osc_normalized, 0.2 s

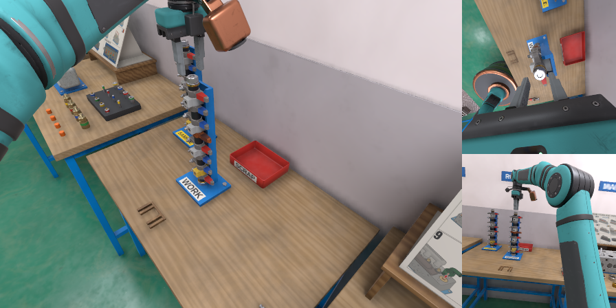R 657 447 399, 0 0 -100, 100 5 0, 38. Base. Camera 406 -83 633, 43 63 -65, 82 -57 0

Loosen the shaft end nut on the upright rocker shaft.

[0.003, 0.003, -0.083, 0.011, -0.001, 0.050, 0.31, 0.000, 0.000, 0.000]
